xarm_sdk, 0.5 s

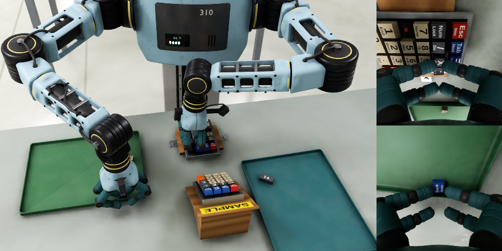R 516 -161 7, 6 2 -100, -31 95 0, 14, tips 19 -15 109, 19 15 109, -19 15 109, -19 -15 109. L 336 -5 27, 1 -9 -100, 98 18 0, 6, tips 19 11 109, 19 -11 110, -19 -8 107, -19 8 107. Base. Camera 1044 -3 781, -72 -1 -70, -1 100 0
right.set_servo_cartesian([516.0, -161.2, 6.7, -179.8, 3.6, -161.8])
right.set_gripper_position(103)
right.move_thumb(18.6, -14.6, 108.9)
right.move_index(18.6, 15.1, 109.2)
right.move_middle(-18.6, 15.0, 109.1)
right.move_ring(-18.6, -15.2, 109.1)
left.set_servo_cartesian([336.1, -5.0, 27.0, -179.9, 5.1, 100.5])
left.set_gripper_position(42)
left.move_thumb(18.6, 10.7, 109.3)
left.move_index(18.6, -11.1, 109.7)
left.move_middle(-18.6, -8.2, 107.2)
left.move_ring(-18.6, 7.5, 107.2)
base.move(0.0, 0.0, 0.0)

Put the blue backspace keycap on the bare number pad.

right.set_servo_cartesian([516.2, -161.5, 3.8, -179.7, 3.7, -161.8])
right.set_gripper_position(26)
right.move_thumb(18.6, -10.6, 107.2)
right.move_index(18.6, 8.6, 106.4)
right.move_middle(-18.6, 8.9, 106.2)
right.move_ring(-18.6, -9.1, 106.1)
left.set_servo_cartesian([335.5, -4.8, 32.1, -179.9, 5.2, 100.4])
left.set_gripper_position(70)
left.move_thumb(18.6, 11.7, 109.5)
left.move_index(18.6, -12.2, 109.7)
left.move_middle(-18.6, -8.2, 108.3)
left.move_ring(-18.6, 7.6, 108.3)
base.move(0.1, 0.0, 0.0)
